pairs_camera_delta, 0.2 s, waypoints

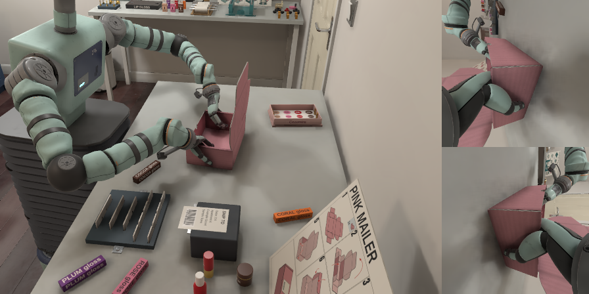R -31 40 1183, 59 73 33, 22 -54 81, 10, tips 14 26 104, 17 46 103, 4 52 103. L 14 -82 1360, 59 73 35, 20 -55 81, 6, tips 10 -29 104, 18 -47 104, 4 -49 103. Base. Camera 726, 1 -83 -56

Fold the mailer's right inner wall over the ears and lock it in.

R: position x=+3 y=-1 z=-4 rotation rx=+1.3 ry=-1.1 rz=+1.3 grip=+1 thumb thumb_x=+0 thumb_y=-1 thumb_z=+0 index index_x=+0 index_y=+1 index_z=+0 middle middle_x=+0 middle_y=+0 middle_z=+0 | L: position x=+7 y=+0 z=-2 rotation rx=+0.2 ry=-0.1 rz=+2.4 grip=+1 thumb thumb_x=+0 thumb_y=+0 thumb_z=+0 index index_x=+0 index_y=+0 index_z=+0 middle middle_x=+0 middle_y=-1 middle_z=+0 | base forward=+0 left=+0 turn_left=+0.0
